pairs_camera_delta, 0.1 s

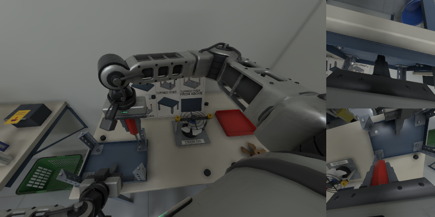R -106 66 385, 0 70 72, -100 7 -7, 29. L -194 240 438, -5 -3 100, -100 5 -5, 0. Base. Head -26 46. Camera 499, 0 -70 -72

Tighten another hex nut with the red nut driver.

R: position x=-1 y=+0 z=+1 rotation rx=+0.0 ry=+18.5 rz=+19.0 grip=-28 | L: position x=-1 y=+3 z=+3 rotation rx=-0.6 ry=-0.1 rz=+0.0 | base forward=+0 left=+0 turn_left=+0.0 | head pan=-0.1 tilt=-0.1
